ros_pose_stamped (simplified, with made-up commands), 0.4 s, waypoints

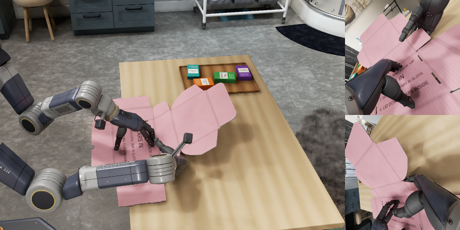R 646 -108 923, -22 96 -19, 68 1 -74, 73, tips 15 5 125, 20 94 125, 4 92 125, -13 90 122, -26 90 109. L 549 -29 876, 6 -1 -100, -100 0 -6, 96, tips 15 12 123, 21 -106 124, 4 -106 125, -13 -107 122, -28 -104 102. Base. Camera 524 -1054 1783, 12 79 -61, 99 -14 1
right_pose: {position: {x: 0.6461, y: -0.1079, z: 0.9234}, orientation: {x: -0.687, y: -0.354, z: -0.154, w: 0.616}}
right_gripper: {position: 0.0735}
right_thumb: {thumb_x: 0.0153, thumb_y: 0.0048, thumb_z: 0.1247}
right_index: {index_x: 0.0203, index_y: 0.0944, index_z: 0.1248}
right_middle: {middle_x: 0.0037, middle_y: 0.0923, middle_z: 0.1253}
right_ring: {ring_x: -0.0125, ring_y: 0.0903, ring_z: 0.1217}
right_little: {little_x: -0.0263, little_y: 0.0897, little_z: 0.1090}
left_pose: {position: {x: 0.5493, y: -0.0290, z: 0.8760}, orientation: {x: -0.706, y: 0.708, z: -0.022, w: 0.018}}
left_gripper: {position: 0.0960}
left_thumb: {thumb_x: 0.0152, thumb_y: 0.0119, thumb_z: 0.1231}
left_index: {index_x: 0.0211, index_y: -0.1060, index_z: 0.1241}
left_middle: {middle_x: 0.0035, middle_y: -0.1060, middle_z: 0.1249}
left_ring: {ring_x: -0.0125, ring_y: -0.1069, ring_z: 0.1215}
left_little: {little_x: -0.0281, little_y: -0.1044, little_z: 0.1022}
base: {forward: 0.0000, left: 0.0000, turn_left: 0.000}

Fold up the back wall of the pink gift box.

right_pose: {position: {x: 0.6321, y: -0.1082, z: 0.9251}, orientation: {x: -0.677, y: -0.451, z: -0.203, w: 0.545}}
right_gripper: {position: 0.0565}
right_thumb: {thumb_x: 0.0154, thumb_y: 0.0046, thumb_z: 0.1247}
right_index: {index_x: 0.0214, index_y: 0.0833, index_z: 0.1260}
right_middle: {middle_x: 0.0046, middle_y: 0.0873, middle_z: 0.1253}
right_ring: {ring_x: -0.0124, ring_y: 0.0894, ring_z: 0.1217}
right_little: {little_x: -0.0294, little_y: 0.0930, little_z: 0.1076}
left_pose: {position: {x: 0.5483, y: -0.0275, z: 0.8662}, orientation: {x: -0.706, y: 0.708, z: -0.004, w: 0.004}}
left_thumb: {thumb_x: 0.0151, thumb_y: 0.0098, thumb_z: 0.1238}
left_index: {index_x: 0.0211, index_y: -0.1057, index_z: 0.1242}
left_middle: {middle_x: 0.0046, middle_y: -0.1072, middle_z: 0.1249}
